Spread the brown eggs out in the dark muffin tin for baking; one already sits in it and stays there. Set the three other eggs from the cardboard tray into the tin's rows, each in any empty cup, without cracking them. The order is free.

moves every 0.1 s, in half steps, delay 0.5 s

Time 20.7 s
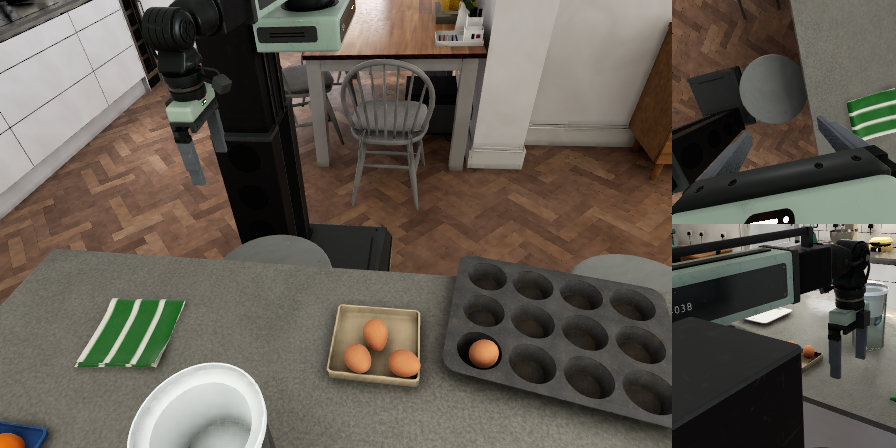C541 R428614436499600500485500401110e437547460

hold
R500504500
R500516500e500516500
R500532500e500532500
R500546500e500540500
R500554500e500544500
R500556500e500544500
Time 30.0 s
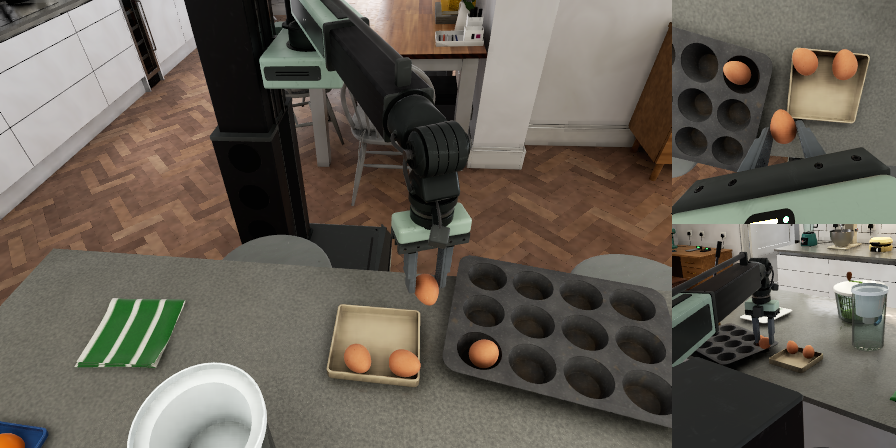C541 R535640376500600499402500482041e530573402

R541500522
R525500514
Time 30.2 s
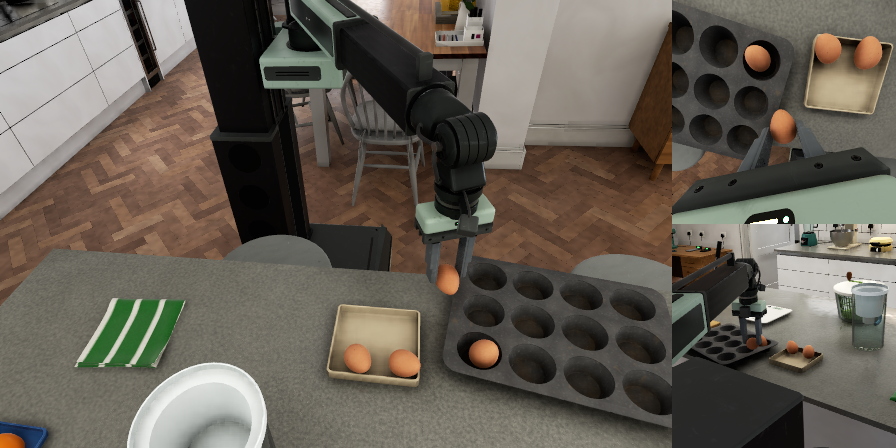C541 R544640381500600499402500480041e539573407

R513500507
hold
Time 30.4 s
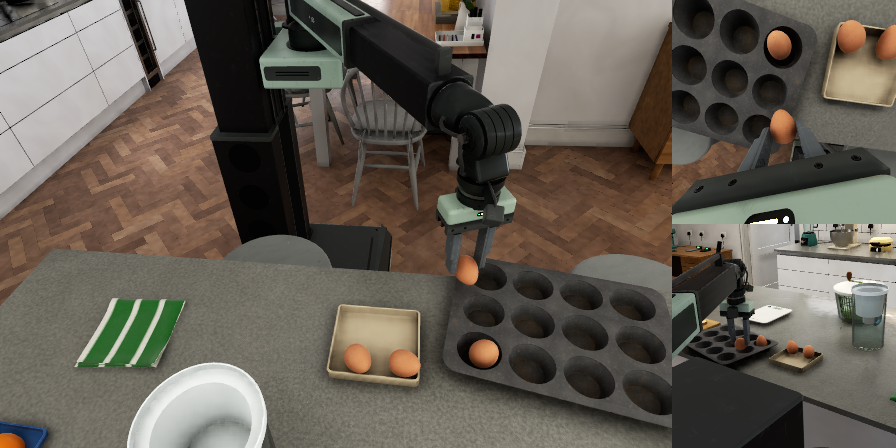C541 R553640386500600499403500477041e546573411

hold
hold
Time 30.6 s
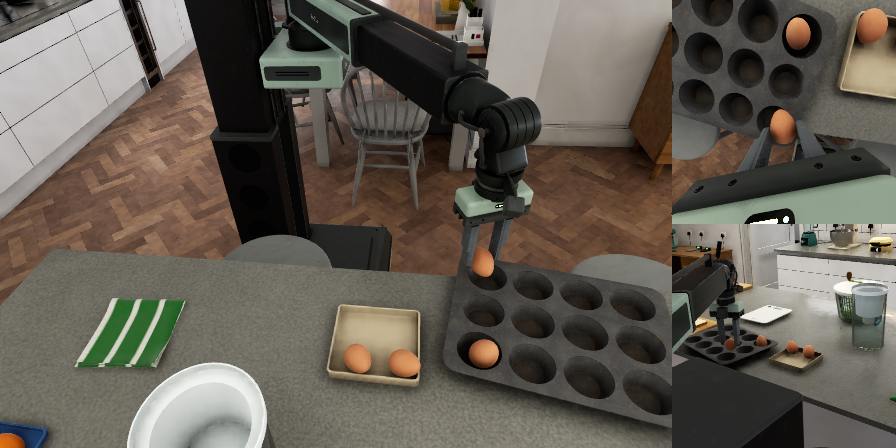C541 R559640389500600500403500476041e550573413

hold
R500504500
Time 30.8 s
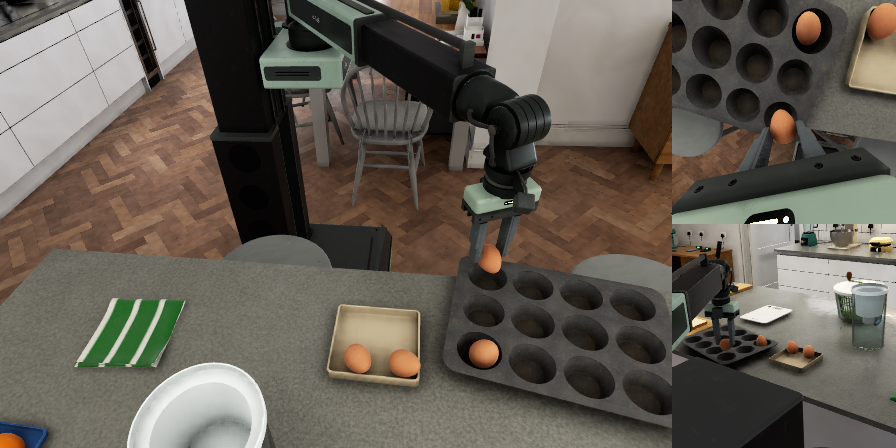C541 R562640391500600500403500476041e552573414

R500518500e500518500
R500534500e500534500
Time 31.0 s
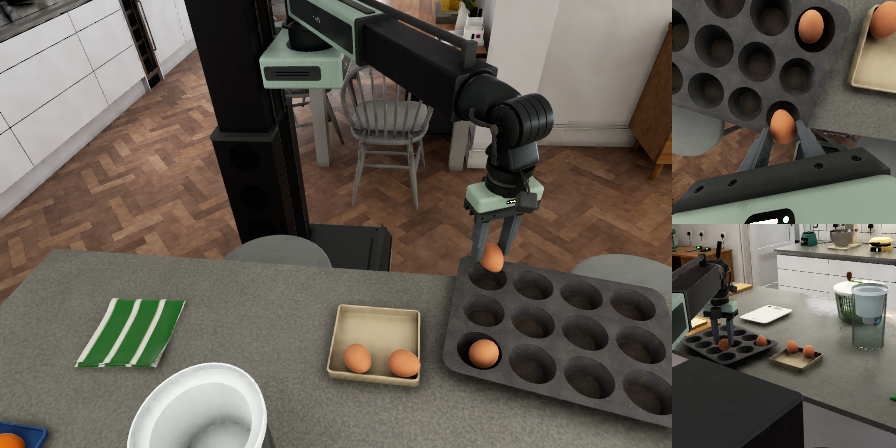C541 R562640391500600500403500476041e551573413

R500546500e500542500
R500548500e500544500
R500540500e500540500
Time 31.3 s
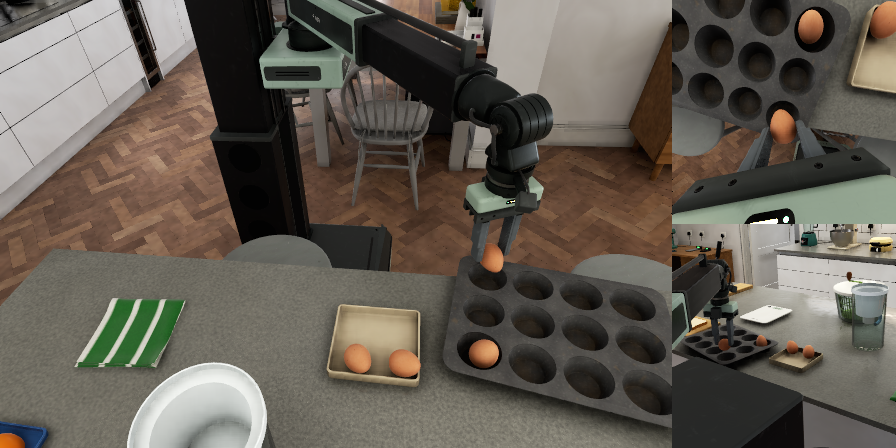C541 R562641391500600500403500476041e551574413

R500524500e500524500
hold
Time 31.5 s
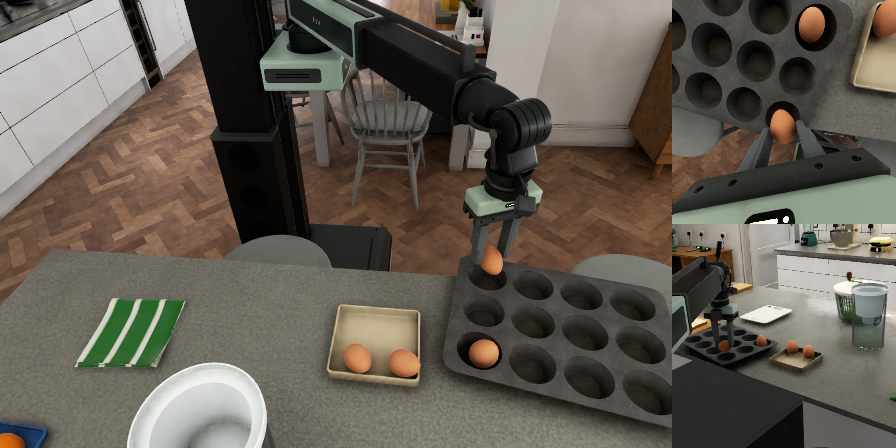C541 R562644391500600500403500476041e551577413

hold
hold
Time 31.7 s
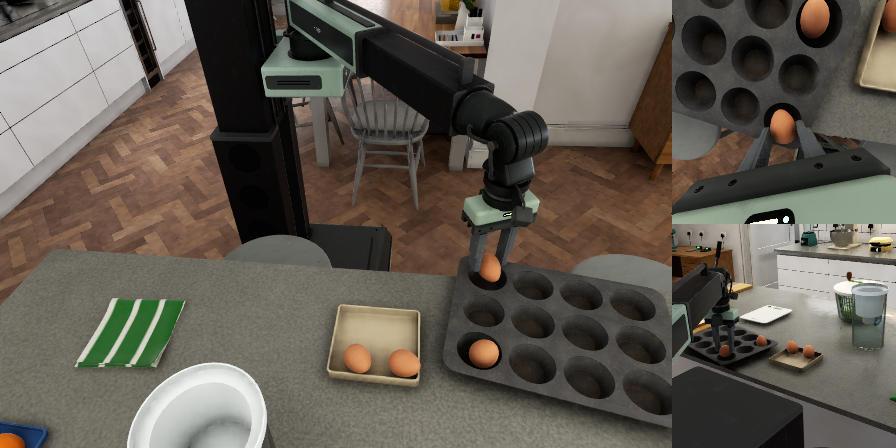C541 R562649391500600500403500476041e551582413

hold
R498500501500500500512
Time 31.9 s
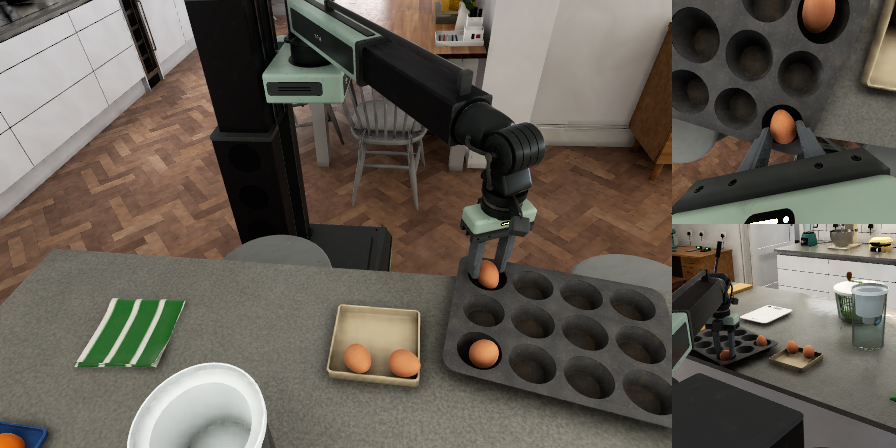C541 R562653391500600500403500476041e551585413

hold
R500500500
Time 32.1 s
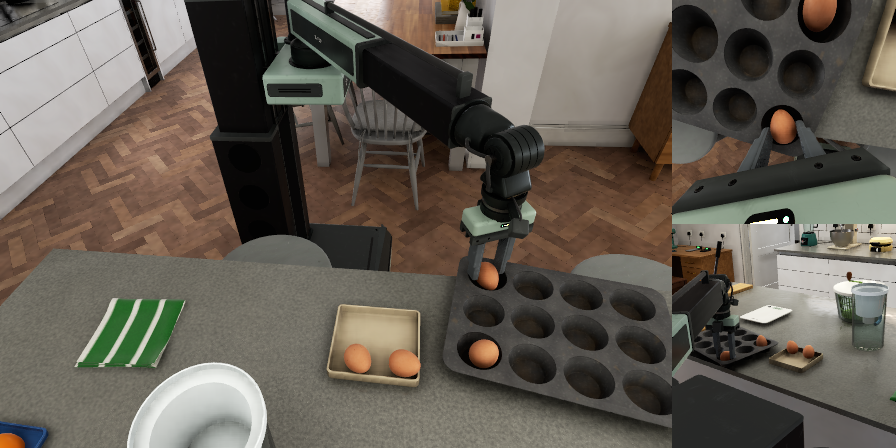C541 R562652391500600500403500476041e551585413

hold
hold
hold
